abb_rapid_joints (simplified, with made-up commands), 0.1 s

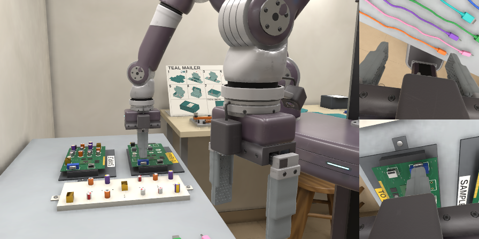R joints 39 21 26 106 0 27 -113, 333 -408 45, 0 0 -100, 96 -28 0, 0. L joints -6 15 19 103 0 43 6, 429 149 132, 0 0 -100, 0 -100 0, 94. Torso joints 653. Base. Camera 688 447 319, -47 -86 -19, -88 48 0
T_ROB_R: MoveAbsJ [38.8,21.0,26.2,105.9,0.3,27.1,-112.7], v10, fine, tool0;
T_ROB_R: g_MoveTo 0.0;
T_ROB_L: MoveAbsJ [-6.1,15.4,18.6,102.7,-0.1,43.4,6.2], v10, fine, tool0;
T_ROB_L: g_MoveTo 94.0;
Set_torso [652.7];
Set_base [0.0,0.0,0.0];

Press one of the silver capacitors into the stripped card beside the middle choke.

T_ROB_R: MoveAbsJ [37.7,20.7,26.2,106.2,0.3,27.2,-111.6], v50, fine, tool0;
T_ROB_L: MoveAbsJ [-6.1,15.4,18.6,102.6,-0.1,43.3,6.1], v10, fine, tool0;
Set_base [0.1,0.0,0.0];
